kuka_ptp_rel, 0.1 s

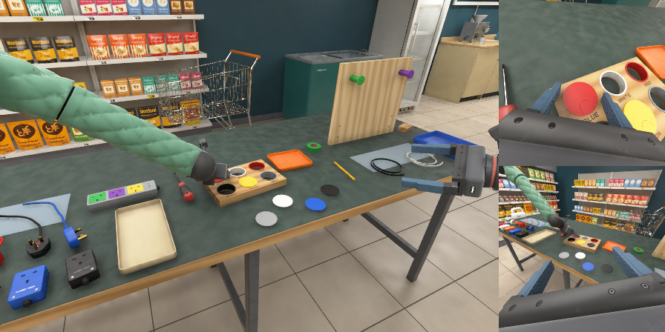R joints 43 33 -25 109 99 -60 131, 782 -77 246, 20 96 -20, 95 -14 27, 110. L joints -54 127 25 110 28 -45 -70, 849 485 42, 75 24 -62, 30 -96 0, 76. Torso joints 616. Camera 146 39 550, 79 36 -50, 41 -91 0

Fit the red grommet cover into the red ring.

L: PTP_REL {A1 0.01, A2 0.00, A3 -0.02, A4 -0.03, A5 0.04, A6 0.06, A7 -0.03}
L: GRIP(56.8)
